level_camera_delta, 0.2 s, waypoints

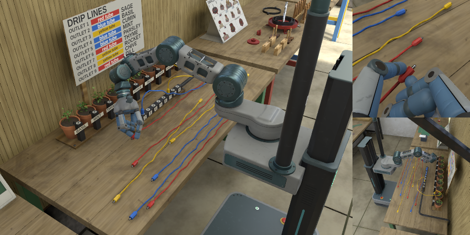R -193 854 1077, 19 75 -63, -89 40 22, 4, tips 0 -24 160, -17 0 123, 0 -1 146, 23 0 94. Base. Camera 916, -1 58 82, 100 1 0

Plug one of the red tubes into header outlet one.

R507472506509494504496t500520490i494500490m500490493r501500505 B500500500
